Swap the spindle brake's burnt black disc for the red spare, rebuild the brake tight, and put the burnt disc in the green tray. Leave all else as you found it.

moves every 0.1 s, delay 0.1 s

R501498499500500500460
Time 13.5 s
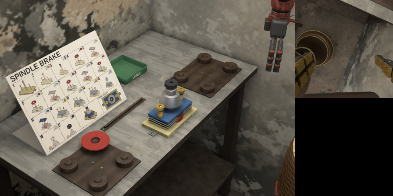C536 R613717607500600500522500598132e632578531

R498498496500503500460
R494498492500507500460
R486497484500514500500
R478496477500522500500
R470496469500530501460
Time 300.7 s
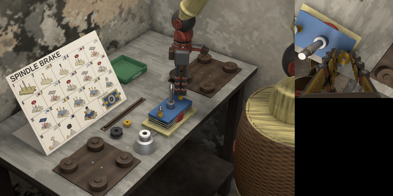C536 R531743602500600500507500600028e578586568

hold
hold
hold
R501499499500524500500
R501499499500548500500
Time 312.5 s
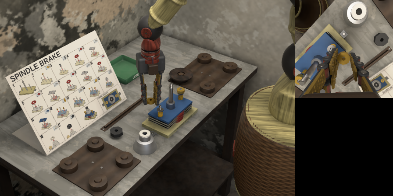C536 R504736577500600500405500469027e567587556

R509495499500455499500
R509496499500464500500
R513497498500479500500
R518498498500492500500
R514501498
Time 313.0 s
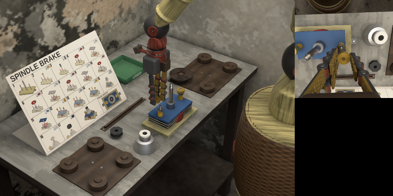C536 R509735576501600500442501419027e571585555

R505503500
R501505500
R500504501
hold
hold
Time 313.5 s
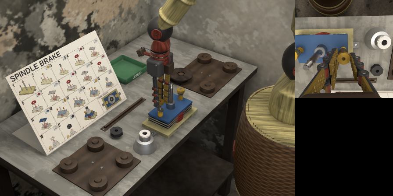C536 R511737576501600500442501418027e572585555

R502498500
hold
R501499500
R501500500
R502502499
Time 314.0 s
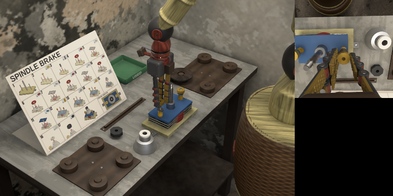C536 R511737576501600501442501418027e572585555

R502503499
R502504500
R501504501
R501504500
R501503500
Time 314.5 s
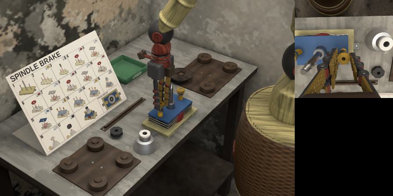C536 R511740575501600500442501418027e570586555

R501503500
R501503500
R501502500
R501498500
hold
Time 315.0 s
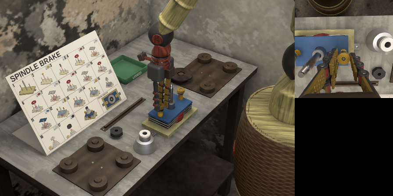C536 R512742575501600501442501418027e569587556

hold
hold
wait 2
R501499500500524500500
R501499500500549500500
R501499500500559501500
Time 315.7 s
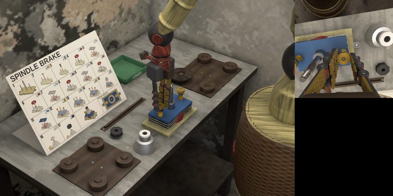C536 R511742575501600500425501434027e569587556

R501499500500559501500
R501499500500560500500
R502499500500560500500
R502499500500560501500
R502499500500560501500
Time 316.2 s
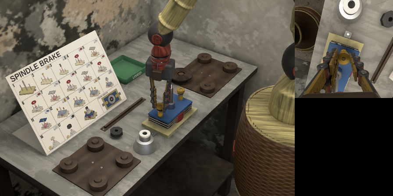C536 R511742575501600500407500537027e569587556

R502499499500560500500
R502499499500559500500
R502499499500559501500
R502499499500560500500
R502499499500560500500
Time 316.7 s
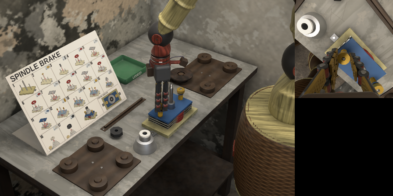C536 R511742576500600500491500600027e569587556

R502499498500560500500
R502499498500560500500
R502499498500560500500
R502499498500559500500
R501499498500559500500
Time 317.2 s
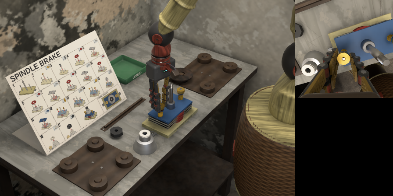C536 R511742576500600500585500552027e569587556

R501499498500560500500
R501499498500560500500
R501499498500560500500
R500499498500560500500
R500499498500560500500
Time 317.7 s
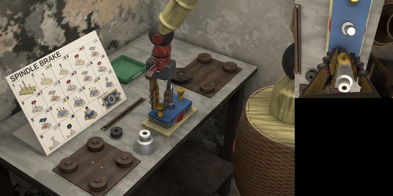C536 R512742576501600500585500448027e569587556

R500499499500559500517
R500499499500559500500
R500499499500552500500
R500499499500511500500
R500499499500466500500
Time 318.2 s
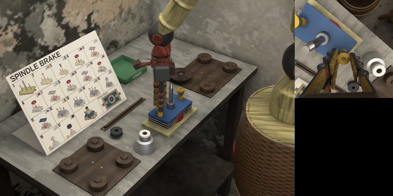C536 R512742575501600500504500400027e569587556

R500499500500444500500
R501498500500440500500
R502498500500439500500
R501498500500439500500
R501499501499440500500
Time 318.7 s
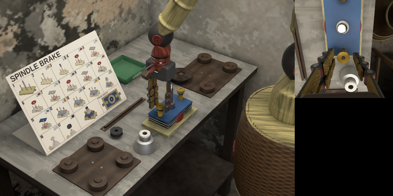C536 R512742575501600501587500452044e569587555

R501499501499440500500
R501499501500440500500
R501498500500440500500
R501498500500440500500
R501498500500440500500
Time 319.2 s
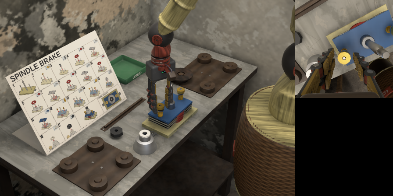C536 R511742575501600500582499557044e569587556

R501499500500440500500
R501499500500440500500
R501499500500440500500
R501498501500440500500
R501498501500440500500
